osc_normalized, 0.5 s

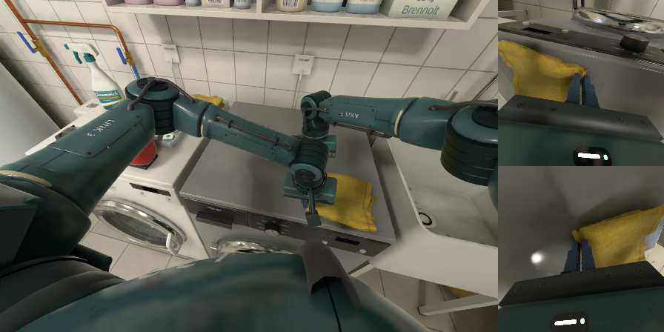R 523 -51 27, -20 -22 -96, -4 -97 23, 5. L 410 -48 25, 22 -20 -96, 4 98 -19, 6. Base. Head 18 47. Camera 105 24 467, 65 21 -74, 31 -95 0

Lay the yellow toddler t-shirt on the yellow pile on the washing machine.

[0.019, -0.036, 0.130, 0.061, -0.007, 0.000, 0.93, 0.021, -0.034, 0.133, 0.061, 0.001, 0.001, 0.92, 0.000, 0.000, 0.000, 0.000, 0.000]
